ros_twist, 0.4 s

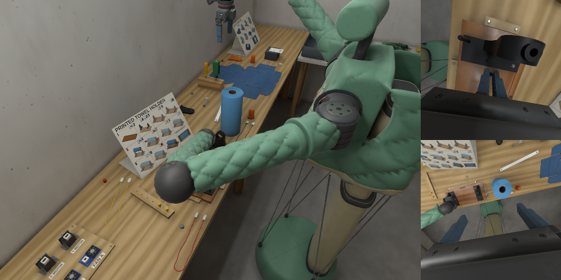R 629 -129 620, 0 0 -100, 0 -100 0, 110. L 566 251 76, 0 17 -98, 100 1 1, 8. Base. Camera 146 1041 1098, 32 -67 -67, -90 -43 -1

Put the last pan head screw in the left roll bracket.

right_twist: {linear: {x: 0.001, y: 0.002, z: 0.000}, angular: {x: 0.00, y: 0.00, z: 0.00}}
right_gripper: {position: 0.110}
left_twist: {linear: {x: -0.025, y: 0.010, z: -0.037}, angular: {x: 0.00, y: 0.00, z: -0.02}}
left_gripper: {position: 0.007}
cmd_vel: {linear: {x: 0.000, y: 0.000}, angular: {z: 0.000}}
